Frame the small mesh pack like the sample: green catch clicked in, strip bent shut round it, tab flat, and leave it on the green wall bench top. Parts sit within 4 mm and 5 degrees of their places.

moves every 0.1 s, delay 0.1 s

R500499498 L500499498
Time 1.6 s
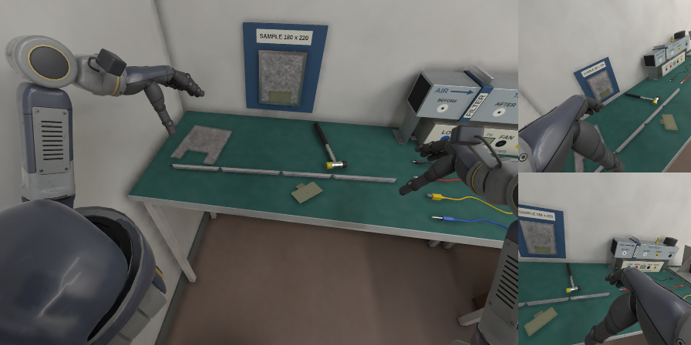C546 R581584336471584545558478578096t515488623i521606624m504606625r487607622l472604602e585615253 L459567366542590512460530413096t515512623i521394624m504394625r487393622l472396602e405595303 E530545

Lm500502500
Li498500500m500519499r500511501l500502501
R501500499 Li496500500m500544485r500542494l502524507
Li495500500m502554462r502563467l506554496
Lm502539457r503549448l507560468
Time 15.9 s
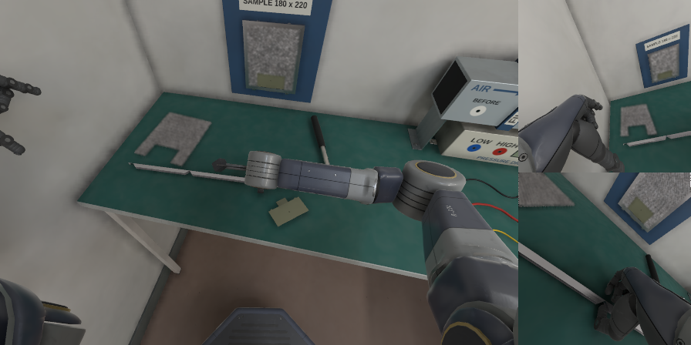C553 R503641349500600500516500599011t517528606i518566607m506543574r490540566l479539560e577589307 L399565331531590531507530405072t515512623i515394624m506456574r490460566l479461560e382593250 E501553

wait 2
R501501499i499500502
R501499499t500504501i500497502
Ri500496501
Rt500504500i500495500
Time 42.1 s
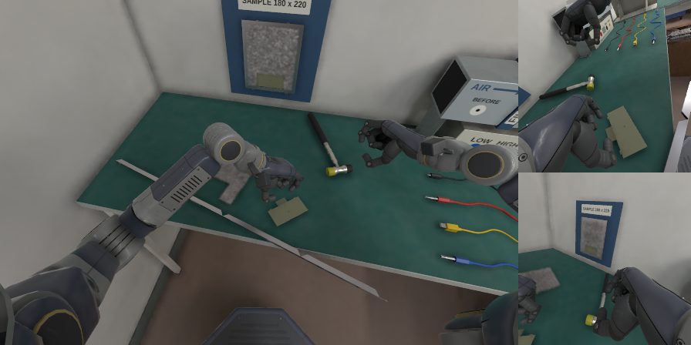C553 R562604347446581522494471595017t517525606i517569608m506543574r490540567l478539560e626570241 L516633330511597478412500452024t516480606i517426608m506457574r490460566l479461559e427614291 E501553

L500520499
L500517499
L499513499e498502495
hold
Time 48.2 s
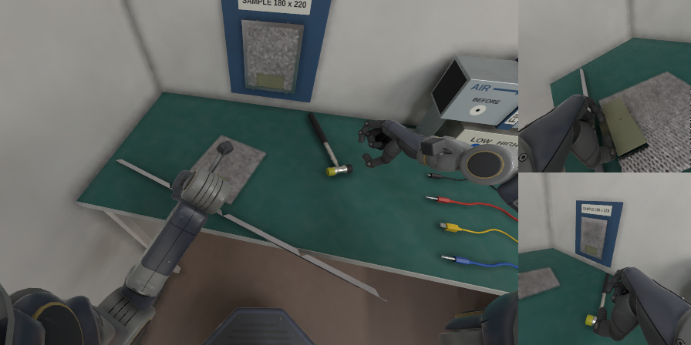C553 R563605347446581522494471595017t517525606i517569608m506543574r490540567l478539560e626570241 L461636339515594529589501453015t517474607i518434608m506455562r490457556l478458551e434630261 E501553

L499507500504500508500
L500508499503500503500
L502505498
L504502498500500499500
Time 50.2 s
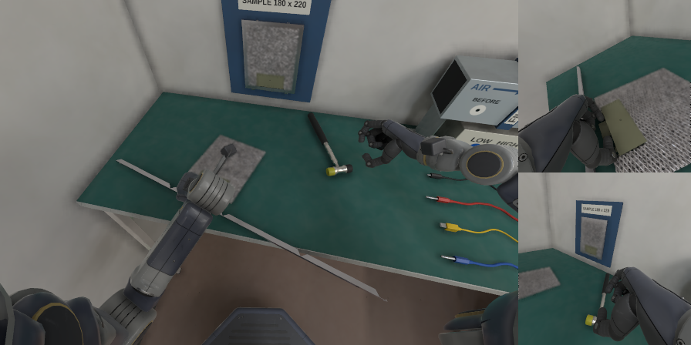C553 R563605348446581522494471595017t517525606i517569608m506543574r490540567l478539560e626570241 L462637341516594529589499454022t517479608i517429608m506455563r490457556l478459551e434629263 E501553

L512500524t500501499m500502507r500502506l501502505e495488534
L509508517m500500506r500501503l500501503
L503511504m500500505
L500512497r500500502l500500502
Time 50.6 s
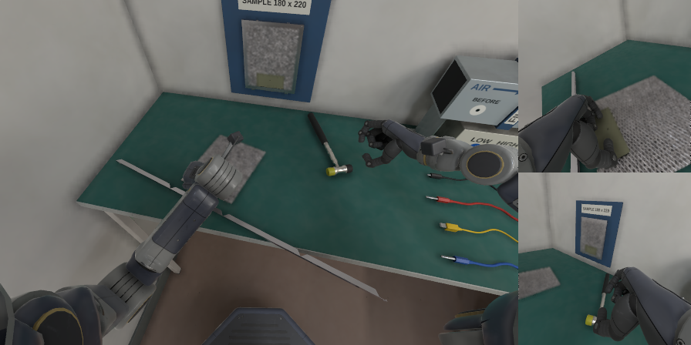C553 R563605347446581521494471595017t517525606i517569608m506543574r490540567l478539560e626570241 L466638348516594529589499454025t517481607i516425608m506457572r490459562l478461556e433627271 E501553

L500514495
L500518496r500500502l501500502
L500521496r500500502l501500502
L500522497t496501501i499500502r500500502
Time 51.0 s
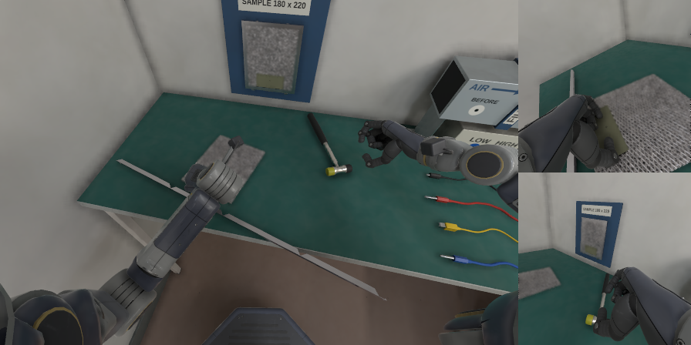C553 R562605348446581522494470595017t517525606i517569608m506543574r490540567l478539560e626570243 L466639349516593531589500454024t520480605i517426606m506457574r490459564l478461558e433628269 E501553

hold
Lt494502502i498499503
Lt493502502i498499504
R497500502t500495500i499504500 L500519498t493506503i498496504
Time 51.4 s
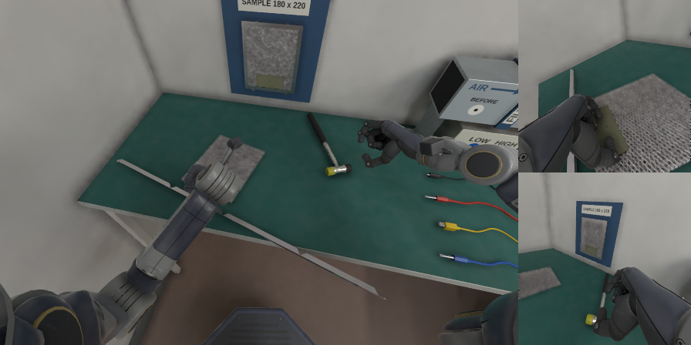C553 R562605348446581522494470595017t517525606i517569608m506543574r490540567l478539560e626570243 L466639349517593532588500453024t520480605i517426605m506457574r490459566l479461559e433628269 E501553

R488502500502499497500t499488505i498512506 L500508500t492506502i498495504
R478503498505497494500t498485512i498519516 L500495502t490508503i497491505
R468504496507494492500t499480517i499524516 L500487504499502501500t489517511i496480516
R459505493509493491500t502481512i500514509e498505519 L501482506500505500500t494519515i498479516
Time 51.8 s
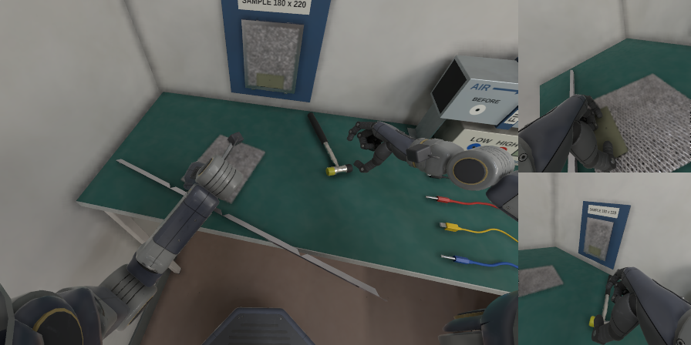C553 R554606347451584524487465593045t515507619i514592624m506543574r490540567l478539560e627567245 L466636349517594529588499452038t511489611i514416615m506457574r490459566l479461559e433626272 E501553

R455506490510492490500t500487505i500507502e493531518 L504482511500509499500t502518513i500481510
R455507490511492489500i500502500e487547518 L506484518501514497500t504509506i502493503
R456507493511492488500e483547521 L506487519501517496500t506503502i502500501e489491511
R455507493510492488500e479541526 L505490516500517497500
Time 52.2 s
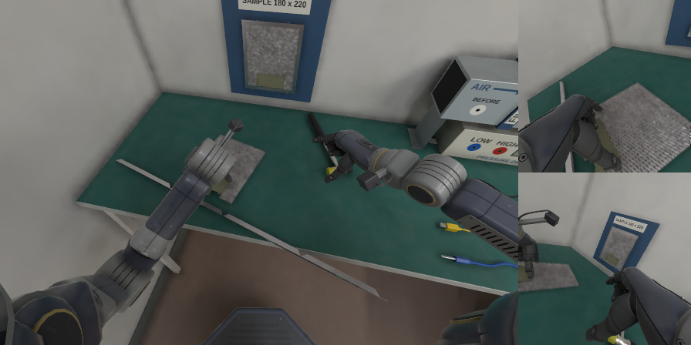C553 R537609344460586531472456585061t515495625i515598626m506543574r490540567l478539560e624578251 L469630355524594526579497439063t512506624i514399625m506457574r490459566l479461559e431624278 E501553

R455508492509492487500e478534530 L503493513499517497500t502500500
R455508492508492487500e476527534 L502496511499517497500
R455507493507493487500e474519540 L502496510499517497500
R455507492506493487500e472513543 L503497510498517496500
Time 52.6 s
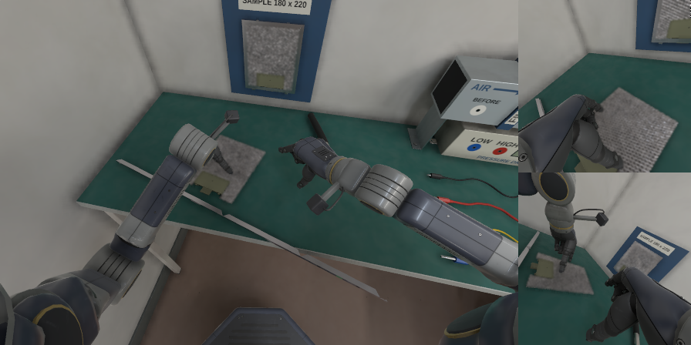C553 R516613341474589539451454574060t515495624i515596627m506543574r490540567l478539560e612596269 L472627361534593515557492419062t515506625i515400625m506457574r490459566l479461559e426620281 E501553

R455508492505492487500 L503497510498517496500
R455508493504492486500 L503497510499517497500
R454508493503493486500 L503497510499517497500
R454507492503493486500e454490548 L503497510498517497500
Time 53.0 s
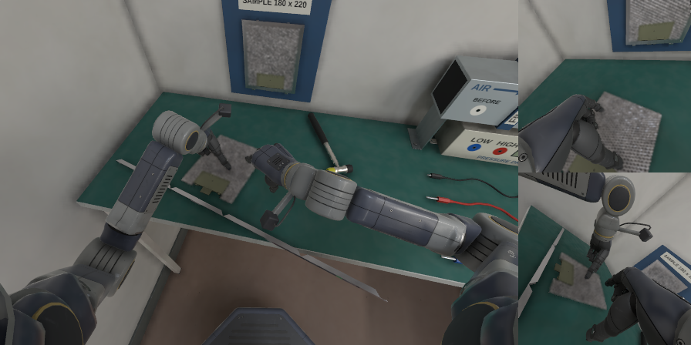C553 R496617338489590542434462565060t515495624i515596627m506543574r490540567l478539560e596598289 L474626365541591502534487407062t515506624i515400625m506457574r490459566l479461559e423617284 E501553

R454507492502493485500 L503496510498517497500
R454508492501493484500 L503496510499517497500
R454508492500493484500 L504497510499517497500
R454507492500494485500e440481526 L505497510499516497500
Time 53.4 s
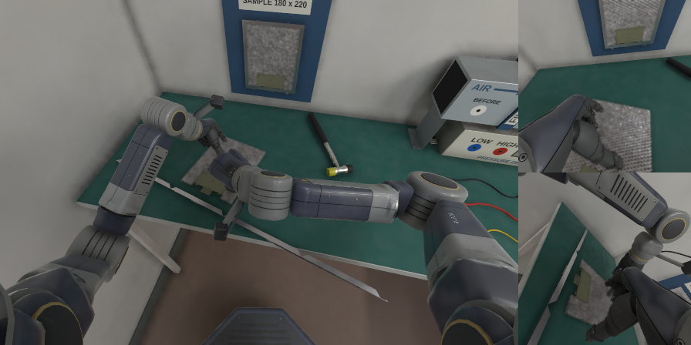C553 R479620336504590543422477557060t515495624i515596627m506543574r490540567l478539560e579593304 L475625369543589489510483402062t515506624i515400625m506457574r490459566l479461559e421614287 E501553

R455507492500494485500e441480519 L505496510499516497500
R459507492500494486500e445483511 L504497509498517497500
R468505493500495489500 L504497510498517497500
R478503495500497493500 L505497510499517497500
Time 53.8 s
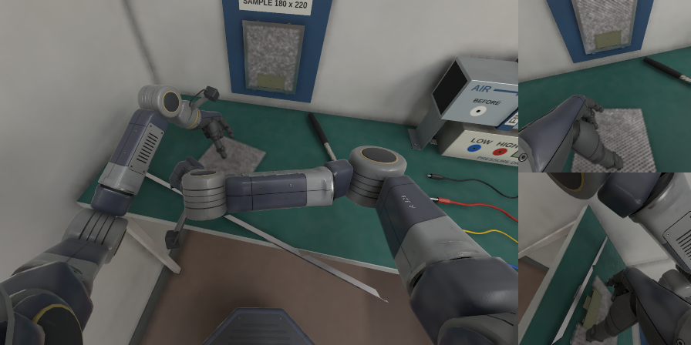C553 R460624333523587543413498550060t515495624i515596627m506543574r490540567l478539560e548584313 L477624374543586474481480404062t515506624i515400625m506457574r490459566l479461559e422606296 E501553

R489502497500499497500 L506496510499517497500
L506497510499517497500
L506497509499516497500
L505497509499515497500
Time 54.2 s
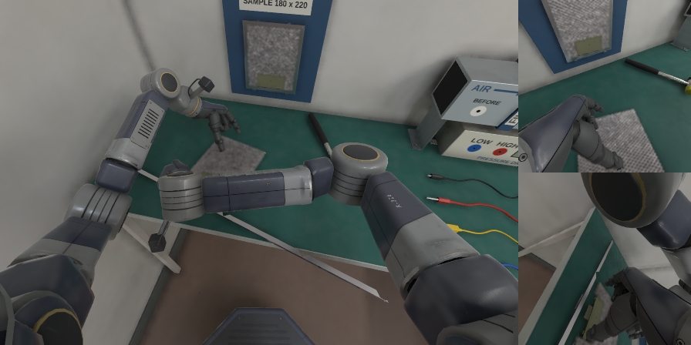C553 R457625332525587543413500549060t515495624i515596627m506543574r490540567l478539560e544583313 L479623378538584461456480413062t515506624i515400625m506457574r490459566l479461559e425597304 E501553

L504497507499512498500
L503498504499508499500
R501499498 L502499501500504500500
hold
